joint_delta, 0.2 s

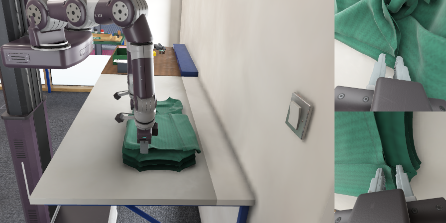R joints 29 83 -11 103 -129 -21 102, 392 -299 77, 0 32 -95, -1 -95 -32, 24. L joints -36 72 25 80 -51 27 86, 346 77 45, 1 44 -90, 0 -90 -44, 19. Torso joints 898. Base. Camera 406 -1199 632, 6 91 -41, 100 -5 5

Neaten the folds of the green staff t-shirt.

R503499499499493499506506 L497497497503506502496512 B500500500
